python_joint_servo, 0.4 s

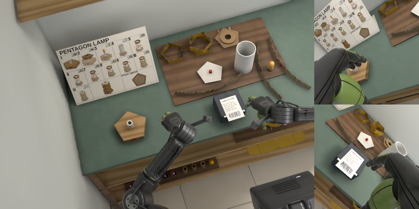R joints 74 56 -59 129 59 -95 64, 443 -203 228, 1 0 -100, 100 0 1, 96, tips 15 -12 123, 24 105 124, 6 106 125, -10 40 67, -21 38 63. L joints 79 31 -62 104 51 -98 60, 534 105 245, 0 0 -100, -100 0 0, 96, tips 15 12 123, 21 -106 124, 4 -106 125, -13 -107 122, -28 -104 102. Torso joints 392. Base. Camera -87 340 1740, 45 -12 -88, -43 -90 -9
right.servo_j([1.292, 0.976, -1.034, 2.253, 1.022, -1.649, 1.118])
right.gripper.move(0.096)
right.move_thumb(0.015, -0.012, 0.123)
right.move_index(0.024, 0.105, 0.124)
right.move_middle(0.006, 0.106, 0.125)
right.move_ring(-0.010, 0.040, 0.067)
right.move_little(-0.021, 0.038, 0.063)
left.servo_j([1.376, 0.539, -1.082, 1.822, 0.887, -1.707, 1.054])
left.gripper.move(0.096)
left.move_thumb(0.015, 0.012, 0.123)
left.move_index(0.021, -0.106, 0.124)
left.move_middle(0.004, -0.106, 0.125)
left.move_ring(-0.013, -0.107, 0.122)
left.move_little(-0.028, -0.104, 0.102)
torso.move(0.392)
base.move(0.000, 0.000, 0.000)

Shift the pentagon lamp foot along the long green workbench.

right.servo_j([1.289, 0.970, -1.038, 2.244, 1.018, -1.646, 1.114])
right.move_index(0.023, 0.106, 0.124)
right.move_ring(-0.011, 0.041, 0.066)
right.move_little(-0.020, 0.038, 0.061)
left.servo_j([1.375, 0.536, -1.084, 1.810, 0.886, -1.701, 1.048])
base.move(0.015, -0.004, 0.044)
